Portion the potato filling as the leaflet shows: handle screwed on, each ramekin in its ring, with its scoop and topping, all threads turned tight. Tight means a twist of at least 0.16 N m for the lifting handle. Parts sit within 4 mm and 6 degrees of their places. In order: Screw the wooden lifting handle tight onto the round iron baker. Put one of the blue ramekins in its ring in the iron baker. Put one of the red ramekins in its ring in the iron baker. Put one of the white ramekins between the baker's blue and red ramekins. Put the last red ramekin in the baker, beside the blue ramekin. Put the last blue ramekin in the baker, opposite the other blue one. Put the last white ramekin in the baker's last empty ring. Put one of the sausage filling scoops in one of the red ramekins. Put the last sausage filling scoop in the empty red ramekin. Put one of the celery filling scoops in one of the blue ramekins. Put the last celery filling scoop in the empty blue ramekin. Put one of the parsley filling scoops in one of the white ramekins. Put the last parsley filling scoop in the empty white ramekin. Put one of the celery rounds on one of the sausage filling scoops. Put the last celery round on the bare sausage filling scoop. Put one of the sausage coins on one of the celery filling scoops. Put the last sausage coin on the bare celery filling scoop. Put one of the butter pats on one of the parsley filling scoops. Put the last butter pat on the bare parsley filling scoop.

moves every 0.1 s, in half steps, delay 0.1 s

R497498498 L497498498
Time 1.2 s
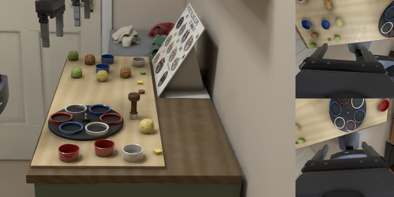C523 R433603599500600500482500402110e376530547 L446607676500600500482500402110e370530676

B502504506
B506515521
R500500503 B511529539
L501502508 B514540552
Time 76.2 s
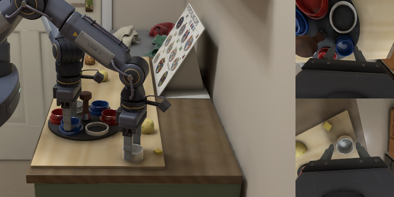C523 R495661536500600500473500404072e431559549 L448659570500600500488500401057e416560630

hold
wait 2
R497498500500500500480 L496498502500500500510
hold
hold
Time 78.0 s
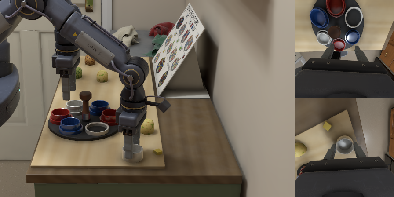C523 R495661536500600500473500404057e430559549 L447637582500600500492500400067e410546643

R461454548500486500500 L553476589500494500500e517492561
R447458565500480500500 L556488588502494501500
R440464575500474500500 L560498586500494500500
R434468580500470500500 L564510584501494498500
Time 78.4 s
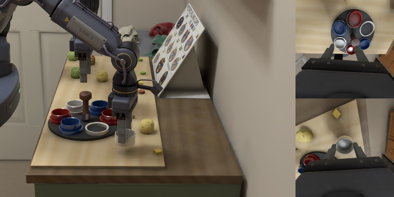C523 R488652545500600500482500402057e423550552 L458631600500600500496500400067e412543657

R431474583500470500500 L564520581501494498500
R436482577502472501500 L557528571500494500500
R445488569500472503500 L548536559
R457496553499476502500 L532536540500496500500
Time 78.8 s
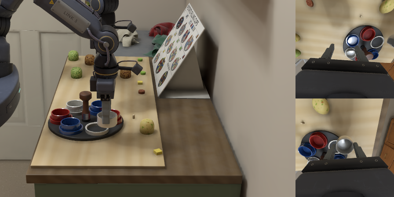C523 R474647562501600500503500400057e412540556 L472635617500600500501500400067e417545664

R470502535500482500500 L519530522
R483506519502490501500 L505518506
R493506510 L500508503
R496504505500498500500
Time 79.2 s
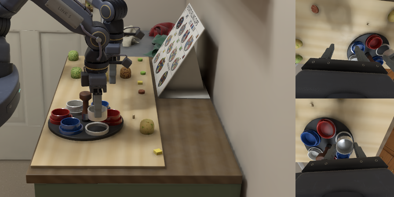C523 R468648570500600500517500401057e409538557 L477641622500600500503500400067e421548665

hold
L497498500
hold
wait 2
R498522499
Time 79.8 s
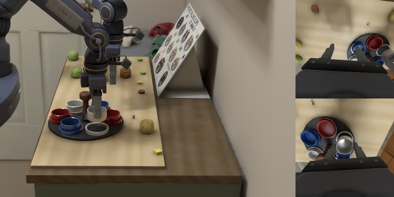C523 R468648571500600500518500402057e410538557 L477642622500600500503500400067e421548665

R498544499
R497548500
R499532502
R497518500
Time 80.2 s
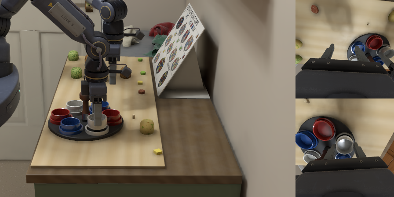C523 R468656570499600500518500402057e414541558 L477642622500600500503500400067e421548665

R497510500
R497504500
hold
R499500502
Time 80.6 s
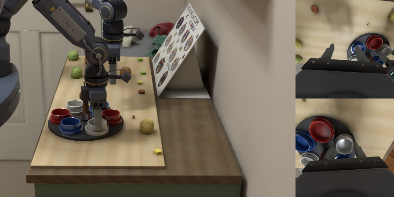C523 R468659570500600500518500402057e416542559 L477642622500600500503500400067e421548665

hold
hold
R499500502500500500510 L499498502500500500484
hold
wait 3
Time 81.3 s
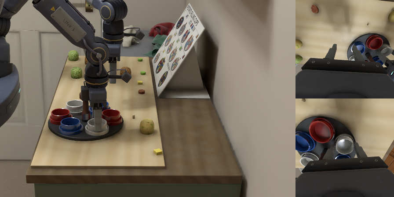C523 R468659570500600500518500402067e416542559 L477642622500600500503500400051e421548665

hold
R497486500 L499500514
R497466500 L502500540
R510452490 L506500568
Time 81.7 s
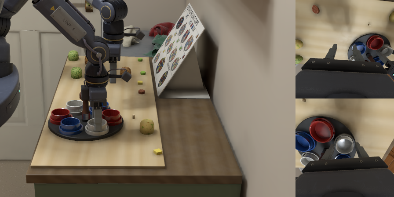C523 R468657570500600500518500402067e416542559 L477642624500600500503500400051e421548666

R535450471500504500500 L508502592
R558458451500508500500 L511504601
R573466437500510500500 L511504604
R578474431500510500500 L511504604
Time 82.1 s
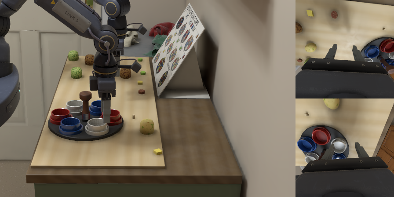C523 R477648563500600500514500401067e414541556 L479643644500600500503500400051e419546676

R577478428498510499500 L510504606
R571482436498510499500 L511506604
R563484445500510500500 L511506604
R547488458501508498500 L511508601
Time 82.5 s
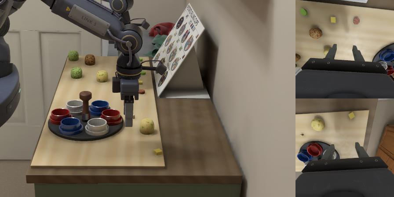C523 R493643549499600500507500400067e422548553 L482644666500600500503500400051e418546687

R530492470500506497500 L511510601
R517496485 L510512599
L508514584
R500498500 L507514563
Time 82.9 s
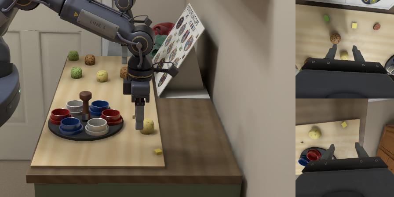C523 R499642543500600500503500400067e426554551 L485647687500600500503500400051e417548696

L502514540
L500510523
L500506510
L499502502
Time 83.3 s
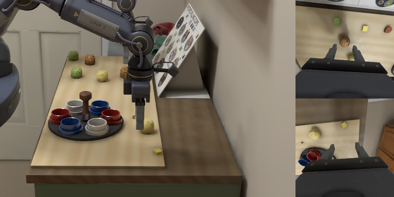C523 R499642543500600500503500400067e427554551 L486649695500600500503500400051e418551700

hold
L497500500
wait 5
R498498499 L497498498
hold
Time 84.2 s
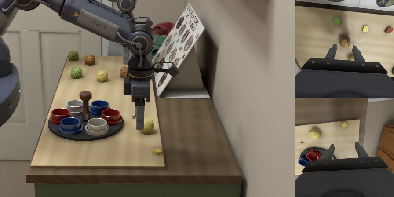C523 R499642543500600500503500400067e427554551 L486650695500600500503500400051e418551700

R498500499 L498498499
hold
hold
L497520500
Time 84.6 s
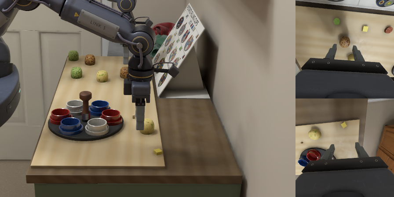C523 R499642543500600500503500400067e427554551 L486650694500600500503500400051e418551700

L497540500
L497542500
L498530499
L498518499
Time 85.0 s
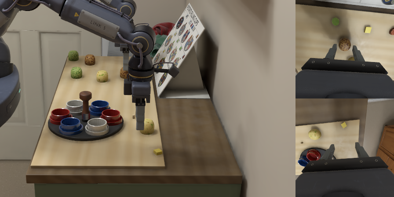C523 R499642543500600500503500400067e427554551 L486657694500600500503500400051e421553700

L497508500
L497504500
hold
hold
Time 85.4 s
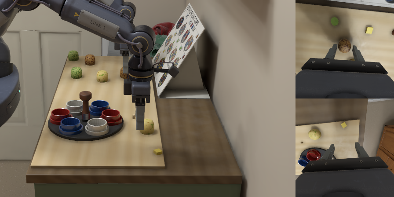C523 R499642543500600500503500400067e427554551 L485659694500600500503500400051e422555700

hold
hold
L499498502500500500497
hold
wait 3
